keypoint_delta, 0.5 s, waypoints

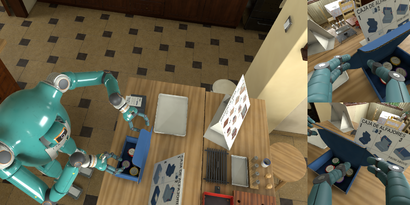R -111 1315 444, 83 54 10, 26 -22 -94, 39, tips 0 -28 146, 12 28 146, -12 28 147. L 4 1337 676, 68 60 -42, -65 24 -72, 39, tips 0 29 145, 12 -28 147, -12 -28 147. Base. Camera 2356, 4 84 53, 100 -5 0

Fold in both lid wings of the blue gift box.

R567514483489515501495511494t500500500i500500500m500500500 L506501499495503497502502502t500500500i500500500m500500500 B500500500
